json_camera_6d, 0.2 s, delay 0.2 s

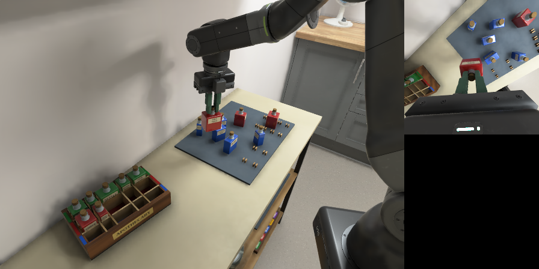R 32 -81 831, -4 79 61, 92 -21 33, 15. Base. Camera 638, 4 -79 -61
{"arm": {"position": [0.032, -0.081, 0.831], "rotation": [-0.387, -0.573, 0.722, 0.921, -0.210, 0.327], "gripper": 0.015}, "base": [0.000, 0.000, 0.000]}

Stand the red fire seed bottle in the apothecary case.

{"arm": {"position": [-0.040, -0.038, 0.771], "rotation": [-0.497, -0.542, 0.678, 0.867, -0.281, 0.412], "gripper": 0.000}, "base": [0.000, 0.000, 0.000]}
